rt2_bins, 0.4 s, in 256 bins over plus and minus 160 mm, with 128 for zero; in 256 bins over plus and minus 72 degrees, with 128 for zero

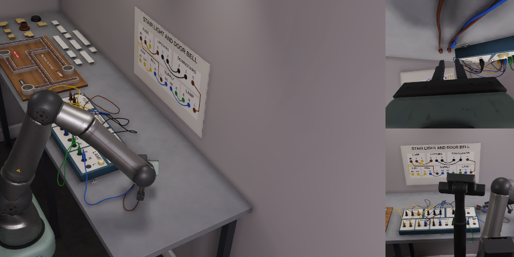R 478 -61 56, 39 76 -53, -89 46 0, 26. Base. Camera -151 -1177 1168, 49 64 -59, 83 -55 9

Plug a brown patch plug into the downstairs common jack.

0 142 153 128 127 129 129 210 128 128 128
